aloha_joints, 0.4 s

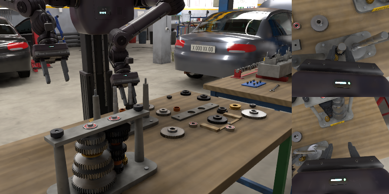R joints 78 94 -92 129 -47 -26 -65, 456 -353 244, 57 0 -82, 0 -100 0, 50. L joints 84 -4 -121 95 -61 -43 2, 434 -72 107, 56 -7 -83, -13 -99 -1, 29. Torso joints 819. Base. Camera 1357 -560 439, -82 50 -29, 52 85 -1
[1.463, -0.074, -2.110, 1.660, -1.072, -0.753, 0.031, 0.27, 1.362, 1.643, -1.603, 2.252, -0.826, -0.447, -1.138, 0.45, 0.819, 0.000, 0.000, 0.000]

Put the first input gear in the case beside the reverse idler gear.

[1.392, -0.099, -2.189, 1.571, -0.949, -0.779, -0.042, 0.00, 1.362, 1.643, -1.603, 2.251, -0.825, -0.447, -1.139, 0.45, 0.819, 0.000, 0.000, 0.000]
